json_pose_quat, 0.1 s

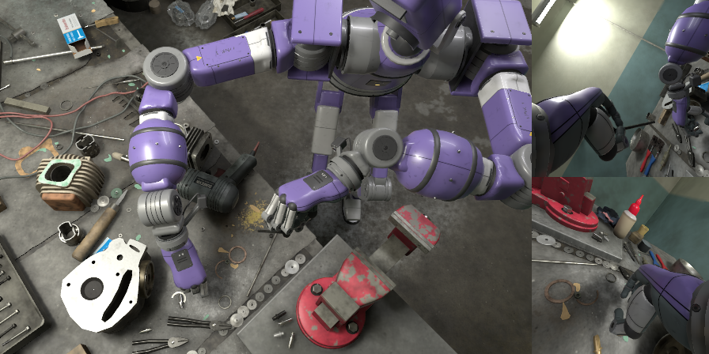R 554 -406 27, 0 0 -100, 89 46 0, 12, tips 18 28 107, 18 66 108, 6 43 75, -10 40 66. L 529 -234 295, 63 -32 -71, -23 80 -56, 0, tips 19 -37 106, 19 -52 108, 6 -45 63, -10 -43 57. Camera 776 -248 1030, -44 -2 -90, -7 100 1
{"right": {"position": [0.554, -0.406, 0.027], "rotation": [0.000, 0.522, 0.853, 0.001], "gripper": 0.012, "thumb": [0.018, 0.028, 0.107], "index": [0.018, 0.066, 0.108], "middle": [0.006, 0.043, 0.075], "ring": [-0.010, 0.040, 0.066]}, "left": {"position": [0.529, -0.234, 0.295], "rotation": [0.291, -0.206, 0.902, -0.243], "gripper": 0.000, "thumb": [0.019, -0.037, 0.106], "index": [0.019, -0.052, 0.108], "middle": [0.006, -0.045, 0.063], "ring": [-0.010, -0.043, 0.057]}}

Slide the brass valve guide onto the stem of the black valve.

{"right": {"position": [0.545, -0.410, 0.027], "rotation": [0.000, 0.585, 0.811, 0.001], "thumb": [0.017, 0.028, 0.106], "middle": [0.006, 0.044, 0.074], "ring": [-0.010, 0.040, 0.065]}, "left": {"thumb": [0.018, -0.042, 0.103], "index": [0.020, -0.048, 0.106]}}
